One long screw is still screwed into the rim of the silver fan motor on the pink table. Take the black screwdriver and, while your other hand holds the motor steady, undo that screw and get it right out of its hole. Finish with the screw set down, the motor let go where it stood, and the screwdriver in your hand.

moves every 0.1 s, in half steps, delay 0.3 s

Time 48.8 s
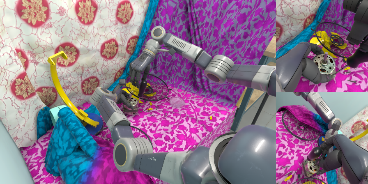C536 R501624433487599490433484428019t515530624i523564626m506564625r490540566l478539560e584599419 L488655437562576518528500404068t515494625i523411626m506411625r489457556l478458551e496619332

hold
hold
hold
hold
Rt500495500i500505500m500505500 Lt500458491m500524496
Rt500486500i500514500m500513500
Rm500513500
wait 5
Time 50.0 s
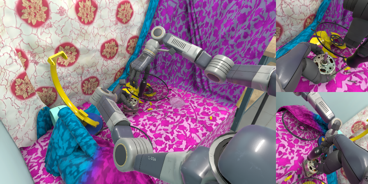C536 R501624433487599490432484428045t515517624i523577626m506577625r490540566l478539560e584599419 L488655437562576518528500404068t515494625i523411626m507411626r489457556l478458551e496619332

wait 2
R506500492500508500500
R511500489498516498500
R513500489496528498500
R513500489494540496500
R513500487494550496500
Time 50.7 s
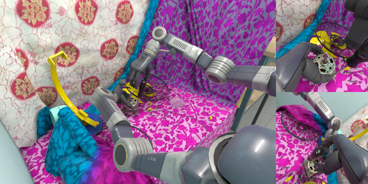C536 R502625432487599490429484431047t515516624i523578626m506578625r490540566l478539560e585600419 L488655437562576518528500404068t515494625i523411626m507411626r489457556l478458551e496619332

R511498489496556498500
R506498494494570498500
R502500496490586497500
R500500496490592497500e525532489
R500498496490592499500
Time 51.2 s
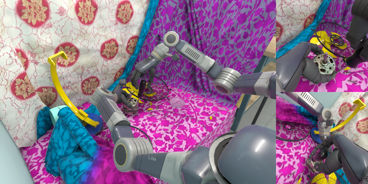C536 R505625430486599492406484470047t515516624i523578626m506578625r490540566l478539560e596614419 L488655437562576518528500404068t515494625i523411626m507411626r489457556l478458551e496619332

R500496496488594499500
R500498496488594501500
R500500498488592501500
R502500498486590501500 Lt502457491
R502498498488578501500e447480485
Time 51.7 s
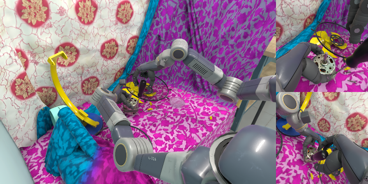C536 R505625430482598496417487555047t515516624i523578626m506578625r490540566l478539560e601622416 L488655437562576518528500404068t514494625i523411626m507411626r489457556l478458551e496619332

R500498498492560502500
R502500498494534500500
hold
hold
Rt500505500i500495500m500496500
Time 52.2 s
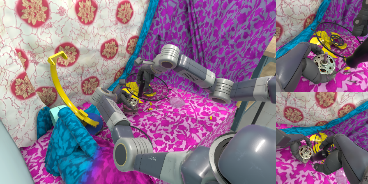C536 R504625430478598500472494596047t515516624i523578626m506578625r490540566l478539560e589621411 L488655437562576518528500404068t515494625i523411626m507411626r489457556l478458551e496618332

Rt500513500i500488500m500488500 L502498498
Ri500487500
Rt500509500i500494500m500493500
Rt500503500i500496500m500495500
Rt501504499i500496499m500497499
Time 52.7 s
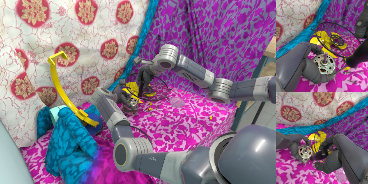C536 R505625430479598499474495596032t515523624i523570626m506571625r490540566l478539560e587620411 L488655437562576518528500404068t515494625i523411626m507411626r489457556l478458551e496618332

Rt502515495i499490497m500492497r500501498l501500498
Rt502524492i498487496m499490496r500500497
Rt502520493i499490496m499491496l501500497
Rt502518494i499490497r500500497l501500497
Rt502518494m500490496r500500497
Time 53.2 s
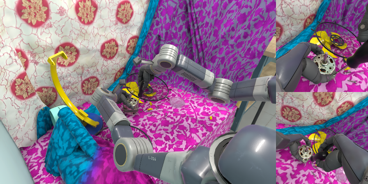C536 R505625430479598499474495596021t515528624i524564625m507565625r490540565l479539559e587620411 L488655437562576518528500404068t515494625i523411626m507411626r489457556l478458551e496618332

Rt502517495i498492498l501500498
Rt502516495i498493498r500500497l500500498
R498498500500500498500t503519494i498492498m500489496l500500498
R488496499501500490500t504529488i498486495m500484493r500501497l500501498
R478496499501502482500t504532487i497484495m499483493l500501498
R470496496501500478500i497484494m499482492r500501498
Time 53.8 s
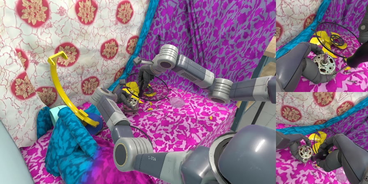C536 R505625430479598499474495596019t515529624i524562625m506566625r490540561l479539555e588620411 L488655437562576518528500404068t515494625i523411626m507411626r489457556l478458551e496618332

R470498496499500478500t503525491i497488496m499485494r500501498l500501498
R478500499499500482500t503521493i498491497m500487496
R486502499501500488500r500501499l500501499
R494502498t503524492i498490497m500487495r499502499
Rt503525491i498489496m500486494l500501500
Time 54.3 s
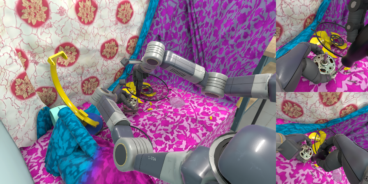C536 R499624430495600500474499596018t514530624i524561625m505565625r490541557l479540552e578611409 L488655437562576518528500404068t515494625i523411626m507411626r489457556l478458551e496618332

hold
Rt503524491
R502502500500498500500t503523492i498490497m500487495
R502502500500488500500
R502502498500478500500
R502502498500470500500t502522492
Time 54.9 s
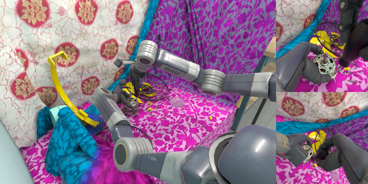C536 R497624430500600500474500596018t515530624i524561625m505565625r490543556l478542551e574608408 L488655437562576518528500404068t515494625i523411626m507411626r489457556l478458551e496618332

R502502500500466500500
R504502498500462502500m501488495
R504502498500460502500t500522492e527510518
R502502500500458500500
R502502500500458500500
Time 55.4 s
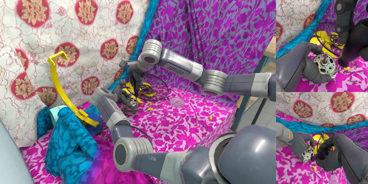C536 R497624430501600500453500588018t516530624i523562625m505565625r490543556l478542551e578610410 L488655437562576518528500404068t515494625i523411626m507411626r489457556l478458551e496618332

R502502498500460500500
R504500498500464500500t494521493i499489496
R502500500500478502500
R502500500t491520493m500490496
hold
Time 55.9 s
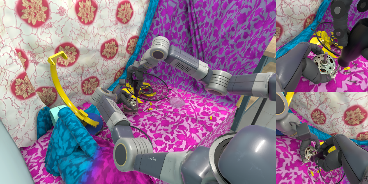C536 R497624430501600500424500565017t521531624i523562625m506563625r490543556l478542551e585612414 L488655437562576518528500404068t515494625i523411626m507411626r489457556l478458551e496618332

Rt490520493
R502500498500500500500
R502500498500510500500t489520493 Lt503457491m499524495
R500500498500522500500t488521492i498491497
R500500498500532500500
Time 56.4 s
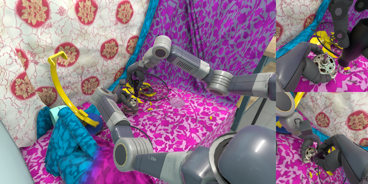C536 R497624430500600500418500558017t521531624i524561625m506563625r490543556l478542551e586613414 L488655437562576518528500404068t515494625i523411626m507411626r489457556l478458551e496619332

R502500500500540500500
R502500498500544500500i499491497m500487495
R502500498500544500500e476484491
R502500498500540500500t496521492m500485493
R502500498500534500500
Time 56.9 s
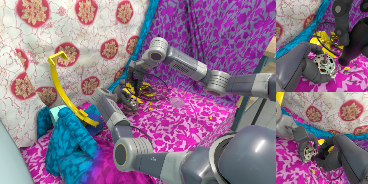C536 R497624430500600500439500579017t515531624i523560625m506566625r490543556l478542551e582612413 L488655437562576518528500404068t515494625i523411626m506411626r489457556l478458551e496619332

R502500498500520500500t501521493i499495499m499484494
hold
Rt504521493m498484494
hold
R500500498500496500500t503515496i499497499m499488496
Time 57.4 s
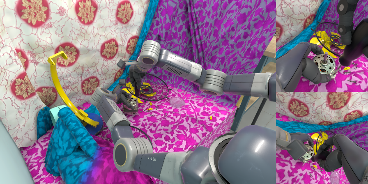C536 R497624430500600500465500593016t509531623i523558624m508567625r490543556l478542551e577609410 L488655437562576518528500404068t515494625i523411626m506411626r489457556l478458551e496619332

R502500498500488502500t500505499i500499500m500496499
R506500498500478502500t499500500i500500499m501500500
R510500499502474504500i500499500
R510500499502474506500i500499500
R510500497502478506500
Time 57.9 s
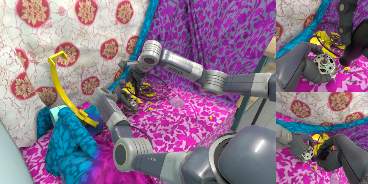C536 R497624429499600500458499591018t510530624i523558625m507567625r490543556l478542551e578610410 L488655437562576518528500404068t515494625i523411626m506411626r489457556l478458551e496619332

R508498496502484506500
R506498498t499503499
Rm499497500
Rm499497499
Rt499504499
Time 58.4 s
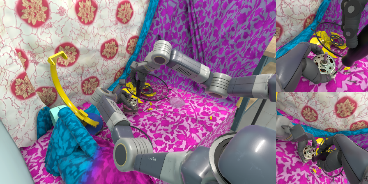C536 R499624429494600501442496581020t510529624i524558625m508568626r490543556l478542551e585615413 L488655437562576518528500404068t515494625i523411626m506411626r489457556l478458551e496619332

R502498498502498500500t498499499i500505500m500501499
R506498494502498504500t501489500i500518500m500511499r500499502l500500502
R510498493504500506500t503482500i500521501m499517499r500498506l501498505
R510498495504502506500t505485501i500517501m499513500r500499504l501497505
R508500494504500504500t504492501i500508500m499504500r501497504l501498505
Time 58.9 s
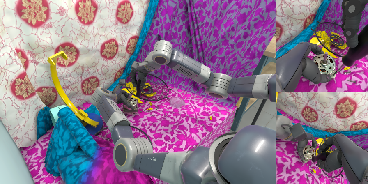C536 R499624429494600502441495580021t509528623i524560625m507569626r490543556l478542551e585615413 L488655437562576518528500404068t515494625i523411626m506411626r489457556l478458551e496619332

R504500496502500502500t503499500m500498500r501498504l500500503
R502500498500500502500m500497500l500500503
R506498500498500504500t501501500i500501500r500500502
R510498503498500506500r499501502
R510498505498500506500
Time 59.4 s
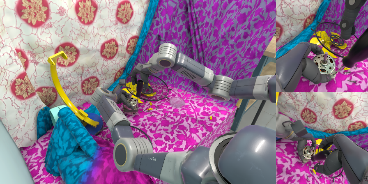C536 R501624428489599504442490581053t514513624i524580625m506582625r491539563l478540558e588618413 L488655437562576518528500404068t515494625i523411626m506411626r489457556l478458551e496619332

R508498504496500504500l501500501
hold
R502500500500500502500r500500501
hold
R502500498500500500500
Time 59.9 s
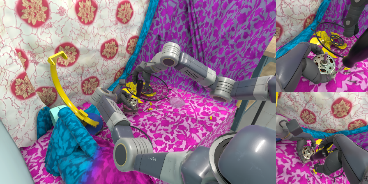C536 R502624429485599502442490581052t515513624i524580625m506580625r490540565l479539559e590620413 L488655437562576518528500404068t515494625i523411626m506411626r489457556l478458551e496619332

R502498498498500502500t500502500i500497500m500497500
R504498502487504511500t500506500r500500499l500500499
R504500504475510523500t500502500i500498500m500498500r500501500l500499500
R506502504468518538500t501508499i500496499m500497499r500500499l500500499e533544482
R508504504467526552500t500499500i500500499m500500501r500500501l500500501
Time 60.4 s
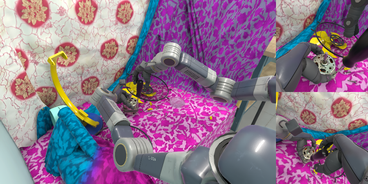C536 R502624429483599500442490581050t515514624i524579625m506579625r490540566l479539560e591621413 L488655437562576518528500404068t515494625i523411626m506411626r489457556l478458551e496619332

R508506504469534556500i500501500m500501500l501500500
R508506500473538557500m500501501
R508506498479542557500i500501501
R508508494483546555500
R506510492487550551500
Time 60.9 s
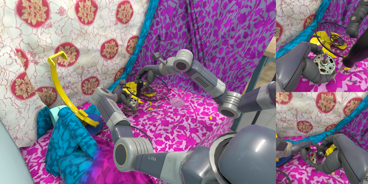C536 R502625430441579482466496594046t515517624i524578625m506578625r490540566l479539560e600634405 L488655437562576518528500404068t515494625i523411626m506411626r489457556l478458551e496619332

R504508492493552550500
R503508490497554546500
R501508488500554540500e492510466
R499504490502548528500
R500500494503540520500
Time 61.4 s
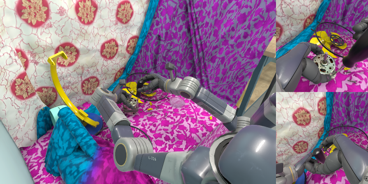C536 R502626430408539511513502599047t515516624i524578626m506578626r490540567l479539560e608650382 L488655437562576518528500404068t515494625i523411626m506411626r489457556l478458551e496618332

R502498498501522510500
hold
R502498500500502502500
hold
hold
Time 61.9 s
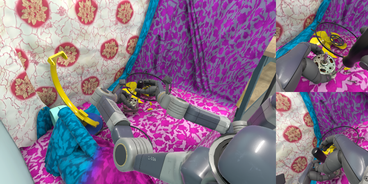C536 R502626429412520542544506589047t515516624i524578626m506578626r490540567l479539560e604651377 L488655437562576518528500404068t515494625i523411626m506411626r489457556l478458551e496619333

Rt500504500i500495500m500495500
R500500500t500512500i500487500m500487500
R498500500500500498500t500512500i500487500m500487500
R500498498t500511500i500488499m500488499
Rt500499500
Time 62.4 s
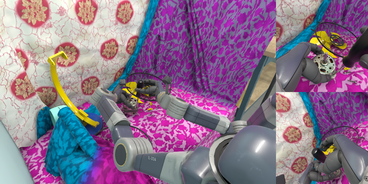C536 R502626429412520543545507589043t515518624i524576626m506575626r490540567l479539560e604651377 L488655437562576518528500404068t515494625i523411626m506411626r489457556l478458551e496619332

Rt501513496i499493498m500493497r500500498l500500499
Rt503529489i498488496m499488494r500500497l500500497
R496498500500500496500t505540483i497485494m499484492
R490498499500500492500i497483493m499483491r500500497l501500497
R486498497501500488500t505538483i497481493m499480491r500500497l501501497
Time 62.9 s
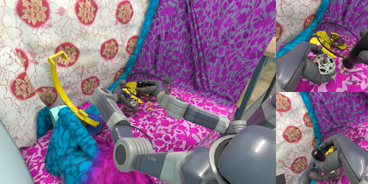C536 R502626429412521543545506589023t514525624i524563625m506564625r490540566l479539559e603651377 L488655437562576518528500404068t515494625i523411626m506411626r489457556l478458551e496619332

R486498497501498488500
R488498499501498488500t505535485i498482494m499481492r500500497l500500498
R490500499501496490500t505533486i498483494m500482492r500500497l500500498
Rt504532487i498484494m501483493l500500498
R500502500t504530489i498485495m501484494r500501497l500501498
